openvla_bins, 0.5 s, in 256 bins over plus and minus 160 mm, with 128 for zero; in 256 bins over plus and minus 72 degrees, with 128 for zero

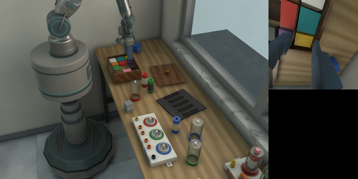R -49 -246 1783, -5 67 74, -30 -72 63, 53. Base. Camera 1000, -1 -79 -62

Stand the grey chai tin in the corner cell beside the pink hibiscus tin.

127 116 122 128 128 128 150 128 128 128
